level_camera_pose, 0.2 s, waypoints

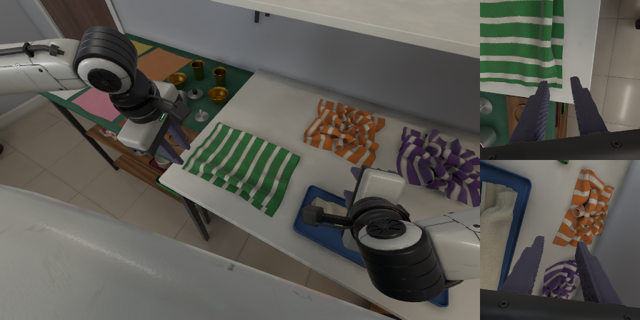R 251 397 216, 35 64 68, 15 -76 63, 45. L -144 394 298, 9 98 18, -30 20 -93, 31. Base. Head 18 55. Camera 1334, 0 82 57, 100 0 0
R563599304535564568515424563045 L464598324509598518470520407031 B500500500 E500500

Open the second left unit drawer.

B494500524
